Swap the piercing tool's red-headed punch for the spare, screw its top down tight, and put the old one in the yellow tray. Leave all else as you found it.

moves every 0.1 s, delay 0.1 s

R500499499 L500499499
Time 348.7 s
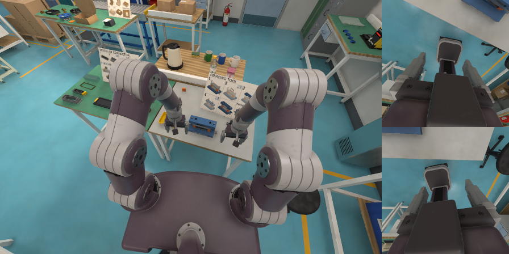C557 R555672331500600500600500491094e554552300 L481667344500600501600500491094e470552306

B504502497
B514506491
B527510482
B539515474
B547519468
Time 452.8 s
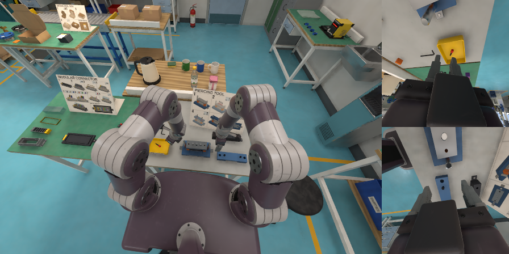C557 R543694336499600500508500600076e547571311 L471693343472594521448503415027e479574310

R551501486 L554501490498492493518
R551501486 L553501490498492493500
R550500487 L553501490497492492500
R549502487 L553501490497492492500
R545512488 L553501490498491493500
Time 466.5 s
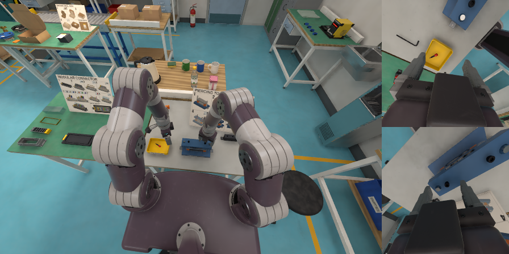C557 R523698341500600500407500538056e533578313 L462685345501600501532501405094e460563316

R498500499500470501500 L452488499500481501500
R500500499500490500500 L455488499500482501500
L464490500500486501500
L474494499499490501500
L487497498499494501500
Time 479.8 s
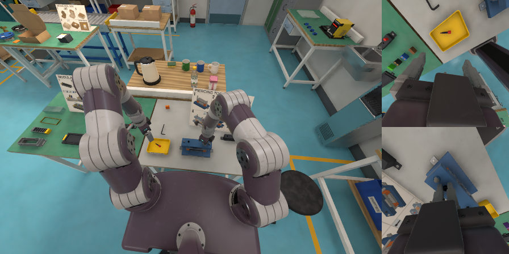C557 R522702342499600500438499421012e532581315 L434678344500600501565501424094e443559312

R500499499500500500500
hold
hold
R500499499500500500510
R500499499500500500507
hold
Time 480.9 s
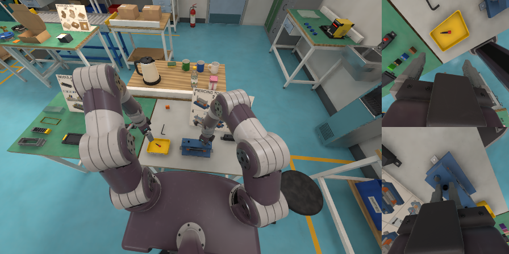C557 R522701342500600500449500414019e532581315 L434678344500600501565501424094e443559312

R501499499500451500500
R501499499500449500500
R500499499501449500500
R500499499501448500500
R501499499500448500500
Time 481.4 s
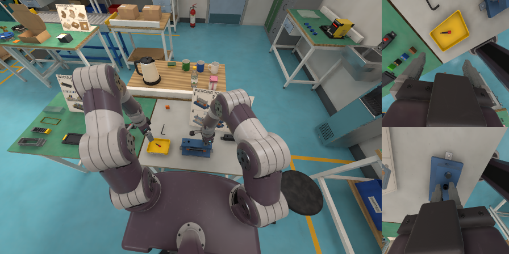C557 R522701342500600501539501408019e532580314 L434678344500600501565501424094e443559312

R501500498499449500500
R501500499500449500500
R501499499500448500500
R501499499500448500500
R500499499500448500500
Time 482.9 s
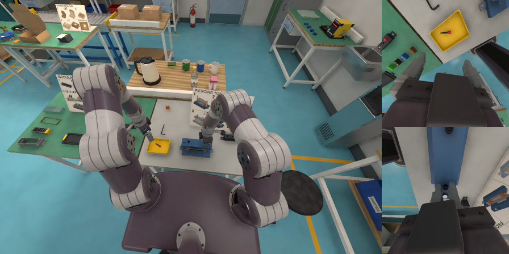C557 R522701342499600500475500597019e532580314 L434678344500600501565501424094e443559312

R501499499500449500500
R501500499501449500500
R501500499501448500500
R501499499500448500500
R501500499500456500500
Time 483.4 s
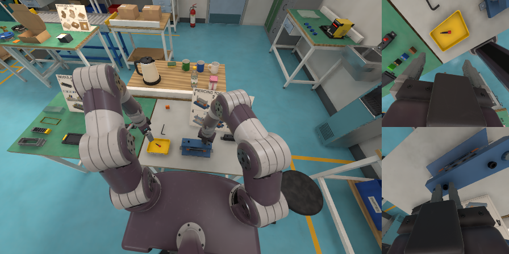C557 R523701342500600500405500531019e532580314 L434678344500600501565501424094e443559312

R501503499501469500500
R500503499501483500500
R500501499500494500500
hold
hold
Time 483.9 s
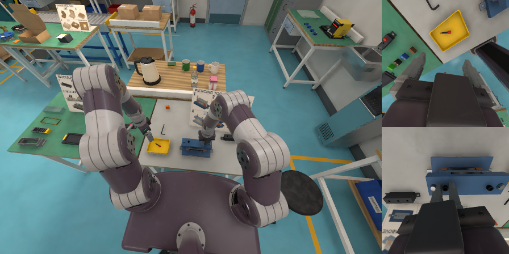C557 R522702342500600500400500491019e532581314 L434678344500600501565501424094e443559312

R501499499500500500481
hold
hold
hold
R500499499500504500500
R500499499500522500500
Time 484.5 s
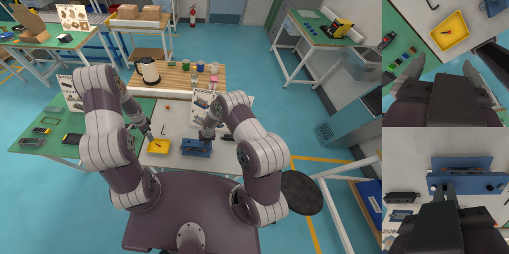C557 R523702342500600500400500491012e532581314 L434678344500600501565501424094e443559312

R500499499500541501500
R501499499500549500500
R501499499500550500500
R500499499500550500500
R500499499500551500500
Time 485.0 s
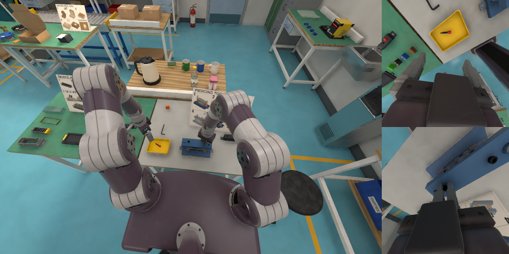C557 R523702342499600500419500559012e532581315 L434678344500600501565501424094e443559312

R500499499500551500500
R500499499500551500500
R500499499500550500500
R500499499500550500500
R500499499500551501500
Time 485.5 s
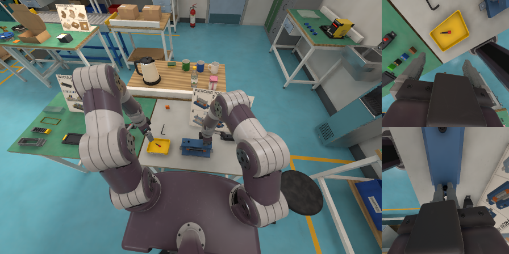C557 R522702342500600500504500600012e532581315 L434678344500600501565501424094e443559312

R500499499500551501500
R500499499500551500500
R500499499500551500500
R500499499500550501500
R500499499500550501500
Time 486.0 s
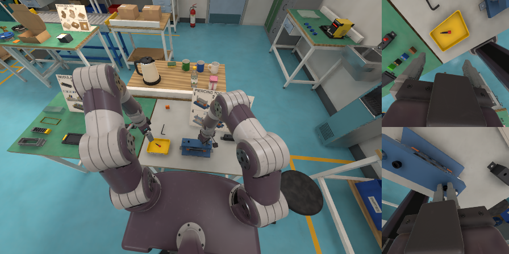C557 R522702342500600500585500552012e532581315 L434678344500600501565501424094e443559312

R500499499500551500500
R500499499500551500500
R500499499500551501500
R500500499500551501500
R500500499500550501500
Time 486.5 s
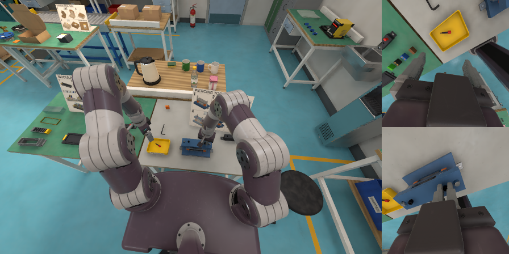C557 R522702342500600500591500459012e532581315 L434678344500600501565501424094e443559312

R500500499500550500500
R500500499500551500500
R500500499500551501500
R500500499500551501500
R500500499500550500500
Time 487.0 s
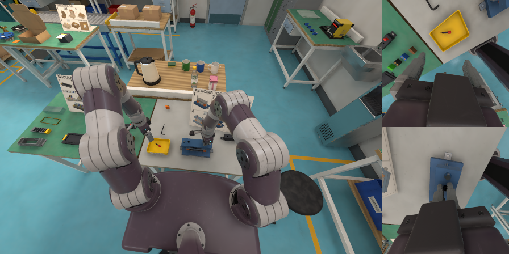C557 R522702342500600500517500401012e532581315 L434678344500600501565501424094e443559312

R500500499500550500500
R500500499500547500500
R500500499500529500500
R500500499500510500500
hold
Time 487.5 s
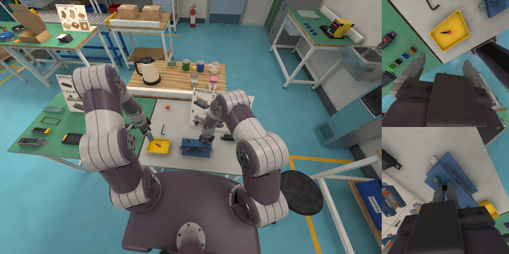C557 R522702342500600500438500421012e532581315 L434678344500600501565501424094e443559312

hold
R500499499500499500510
R500499499500499500507
hold
hold
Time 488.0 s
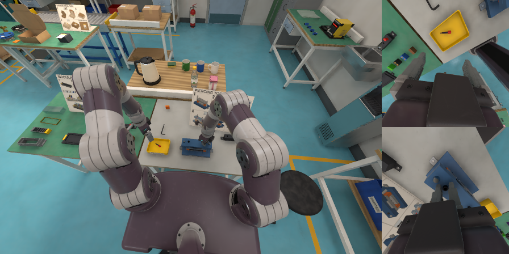C557 R522702342500600500437500422019e532581315 L434678344500600501565501424094e443559312

R501499499500499500500
R501497499500492500500
R501494499501482500500
R501495499501468500500
R501498498500455500500
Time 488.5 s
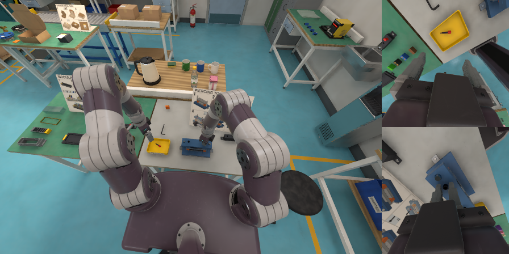C557 R522701342500600501455500411019e532580314 L434678344500600501565501424094e443559312

R501499499500449500500
R501499499500448500500
R501499499500449500500
R501499499500449500500
R501499499500448500500
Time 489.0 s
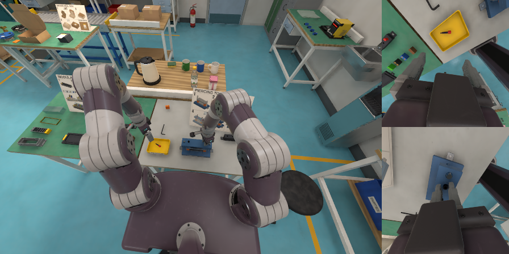C557 R523701342500600500548500412019e532580314 L434678344500600501565501424094e443559312

R500499499500448500500
R500500499500448500500
R501500499500448500500
R501499499500449500500
R501499499500449500500
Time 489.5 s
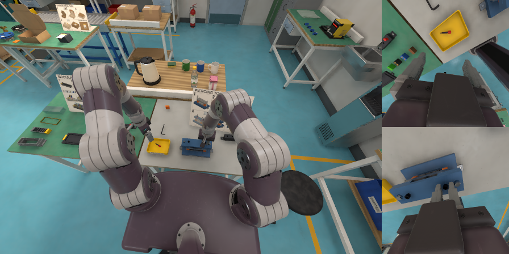C557 R523701342499600500600501493019e532580314 L434678344500600501565501424094e443559312

R501499499501448500500
R501499499501448500500
R501499499500448500500
R500500499500448499500
R500500499501449500500
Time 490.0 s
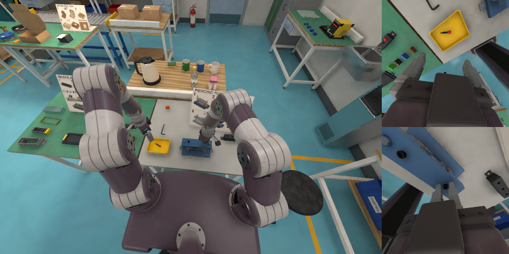C557 R523701342499600500560501580019e532580314 L434678344500600501565501424094e443559312

R501499499500449500500
R501499499500448500500
R501499499501448500500
R501499499501449500500
R501499499500449500500
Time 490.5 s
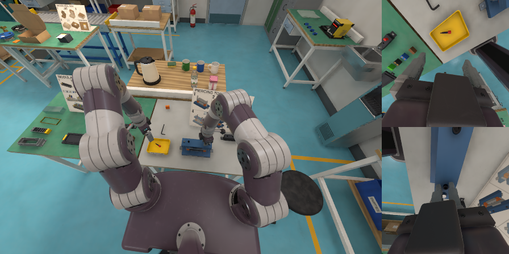C557 R523701342499600500466500594019e532580314 L434678344500600501565501424094e443559312

R500499499500448500500
R500499499501448500500
R501500499501448500500
R501500499500451500500
R501502499500463500500
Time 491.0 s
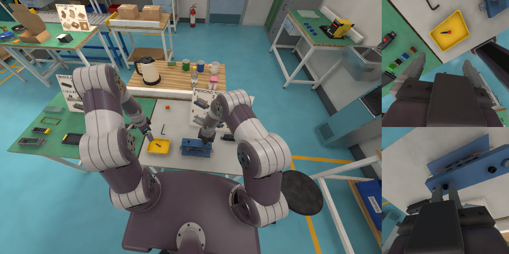C557 R523701342500600500402500522019e532580314 L434678344500600501565501424094e443559312

R501504499500476500500
R501503499500488500500
hold
hold
R500499499501501500481
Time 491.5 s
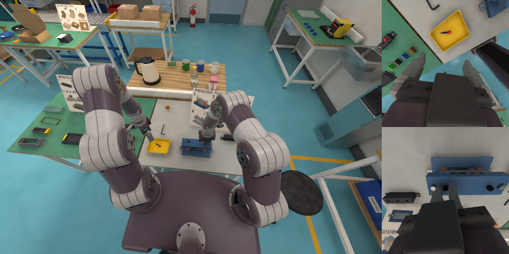C557 R523702342500600500400500491019e532581315 L434678344500600501565501424094e443559312

hold
R501499498500500500500
hold
R501499498500504500500
R501499498500522500500
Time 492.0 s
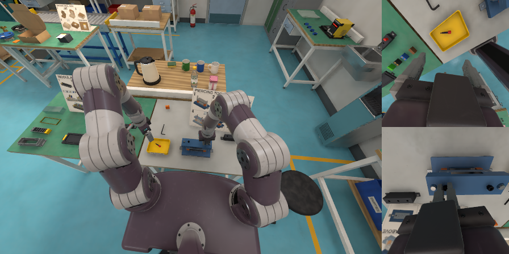C557 R523702342500600500400500492011e532581314 L434678344500600501565501424094e443559312

R501499498500541501500
R500499498499549501500
R500500498499550500500
R500500498500551500500
R500500499500551500500
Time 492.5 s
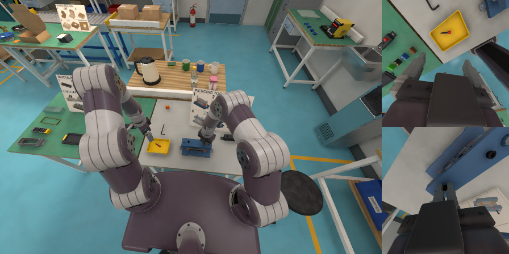C557 R522702342500600500425499566011e532581314 L434678344500600501565501424094e443559312

R500500499499551500500
R500500499499550501500
R500500499500550501500
R500500499500551500500
R500500499500551500500
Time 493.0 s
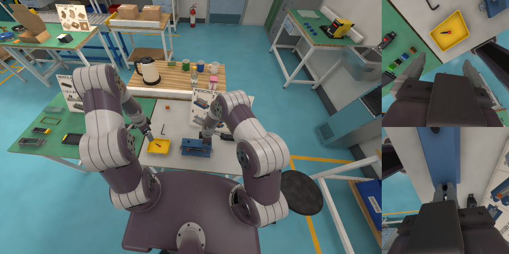C557 R522702342500600500514500599011e532581315 L434678344500600501565501424094e443559312

R500500499500551500500
R500500499500550501500
R500500499500550501500
R500500499500551500500
R500500499500551500500
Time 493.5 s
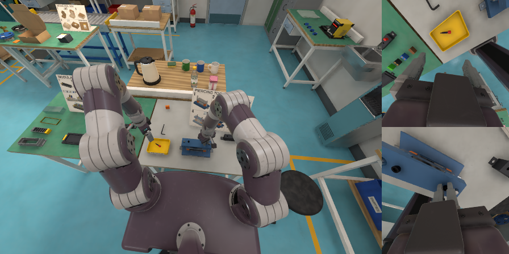C557 R523702342500600500590500544011e532581315 L434678344500600501565501424094e443559312

R500500499500550501500
R500500499500550501500
R501500499500551501500
R501500499500551500500
R501500499500551500500
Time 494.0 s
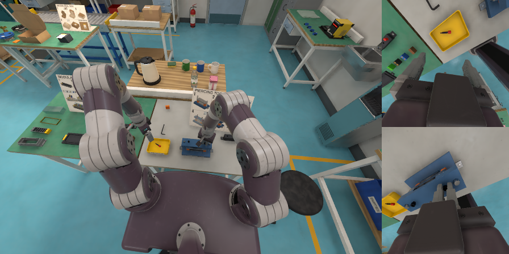C557 R523702342500600500587500450011e532581315 L434678344500600501565501424094e443559312

R501500499500551501500
R501500499500550501500
R501500499500550500500
R501500499500551500500
R501500499500551500500
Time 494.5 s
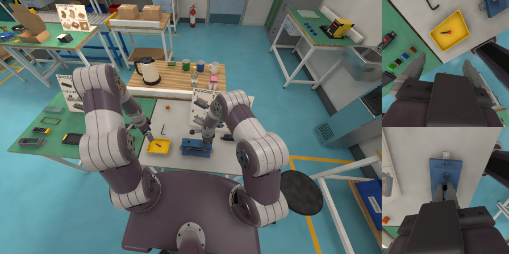C557 R523702342499600500507500400011e532581315 L434678344500600501565501424094e443559312

R501500499500551500500
R501500499500547500500
R501500499500529500500
hold
hold
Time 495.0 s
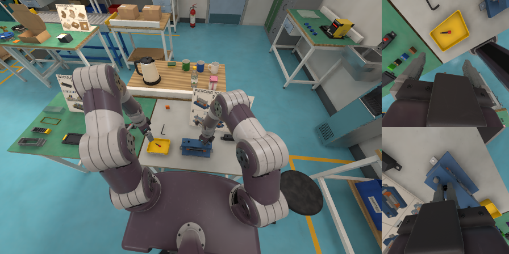C557 R523702342500600500437500422011e532581315 L434678344500600501565501424094e443559312

hold
R501500499500500500510
R501500499500500500507
hold
hold
R500497499500495500500
